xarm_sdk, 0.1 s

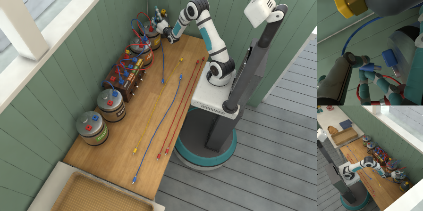R 660 -389 236, 84 -55 -3, 53 83 -19, 18, tips 0 -14 146, 112 -36 129, -12 10 138, -21 3 143, -102 -33 138. Base. Camera 65 958 1395, 20 -47 -86, -92 -38 0
arm.set_servo_cartesian([660.0, -389.0, 236.3, -97.9, 79.1, -130.9])
arm.set_gripper_position(96)
arm.move_thumb(0.0, -14.1, 145.6)
arm.move_index(111.6, -36.1, 129.4)
arm.move_middle(-12.2, 9.5, 137.9)
arm.move_ring(-21.0, 2.6, 143.3)
arm.move_little(-102.1, -32.9, 138.5)
base.move(0.0, 0.0, 0.0)

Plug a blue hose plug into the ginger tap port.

arm.set_servo_cartesian([659.5, -387.0, 228.2, -95.6, 78.0, -128.8])
arm.move_thumb(0.0, 19.1, 118.1)
arm.move_index(112.1, -35.9, 129.6)
arm.move_middle(-8.7, -12.8, 121.9)
arm.move_ring(9.6, -13.6, 121.9)
arm.move_little(-103.7, -33.4, 138.0)
base.move(0.0, -0.1, 0.0)
